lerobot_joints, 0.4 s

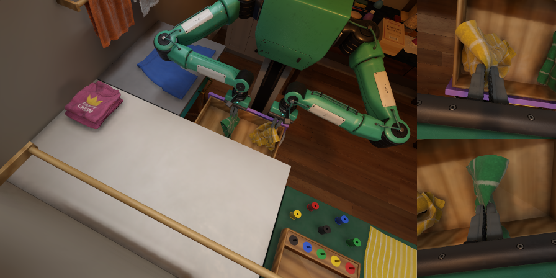R joints 68 37 -89 127 -116 90 89, 419 -106 821, 8 1 -100, 0 -100 -1, 3. L joints 69 36 -85 129 68 -94 91, 412 96 854, 7 0 -100, -1 -100 0, 8. Torso joints 597. Base. Camera 1068 -25 1664, -48 -13 -87, -42 91 9
{"right_j1.pos": 68.0, "right_j2.pos": 37.4, "right_j3.pos": -89.2, "right_j4.pos": 127.1, "right_j5.pos": -116.4, "right_j6.pos": 90.2, "right_j7.pos": 89.4, "right_grip.pos": 3, "left_j1.pos": 69.4, "left_j2.pos": 35.6, "left_j3.pos": -85.5, "left_j4.pos": 128.8, "left_j5.pos": 67.8, "left_j6.pos": -94.4, "left_j7.pos": 91.0, "left_grip.pos": 7, "t1.pos": 597.3, "forward.pos": 0.0, "left.pos": 0.0, "turn_left.pos": 0.0}

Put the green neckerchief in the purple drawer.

{"right_j1.pos": 65.3, "right_j2.pos": 42.0, "right_j3.pos": -91.5, "right_j4.pos": 126.6, "right_j5.pos": -120.5, "right_j6.pos": 86.0, "right_j7.pos": 85.9, "right_grip.pos": 4, "left_j1.pos": 69.4, "left_j2.pos": 35.6, "left_j3.pos": -85.5, "left_j4.pos": 128.8, "left_j5.pos": 67.8, "left_j6.pos": -94.4, "left_j7.pos": 90.9, "left_grip.pos": 5, "t1.pos": 597.4, "forward.pos": 0.0, "left.pos": 0.0, "turn_left.pos": 0.0}
